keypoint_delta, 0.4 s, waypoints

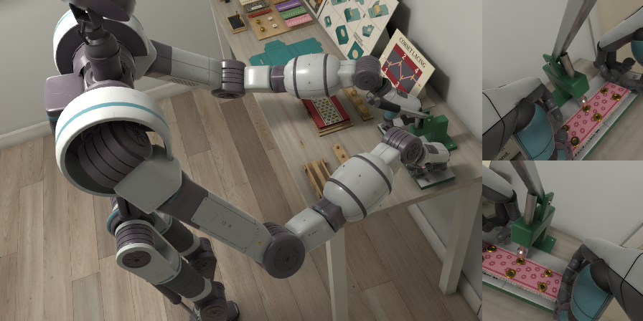R 356 1276 1062, -3 99 16, 98 0 22, 7, tips 24 38 133, 26 78 136, 9 54 93. L 327 1262 1225, -1 99 -14, -100 0 8, 8, tips 24 -38 133, 26 -79 135, 9 -54 93. Base. Camera 1293, -12 72 68, 99 17 0

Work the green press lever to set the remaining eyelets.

R503494490495499499504499501t500500500i500500500m499500500 L500501499496500500505500500t500501500i500501500m500500500 B500500500
